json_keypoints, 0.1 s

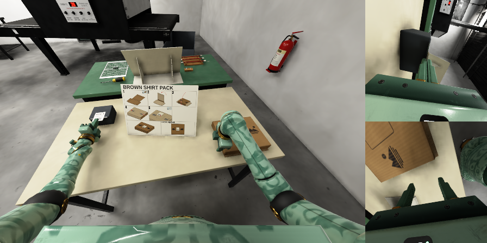R 449 -181 890, 19 -1 -98, -98 3 -20, 60. L 610 515 877, 99 13 -6, 6 1 100, 0. Base. Head 0 49. Camera 126 0 1425, 66 0 -75, 0 -100 0
{"right": {"points": [425.9, -179.7, 1007.2, 488.5, -182.0, 897.3, 410.1, -179.3, 881.7]}, "left": {"points": [491.3, 499.9, 884.8, 610.7, 515.5, 887.1, 609.4, 515.4, 867.0]}, "base": [0.0, 0.0, 0.000], "head": [-0.001, 0.852]}

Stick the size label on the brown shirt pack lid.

{"right": {"points": [426.1, -179.6, 1007.2, 488.7, -182.0, 897.3, 410.2, -179.2, 881.7]}, "left": {"points": [477.4, 497.6, 891.1, 596.9, 513.2, 892.0, 595.3, 513.0, 872.0]}, "base": [0.0, 0.1, 0.000]}
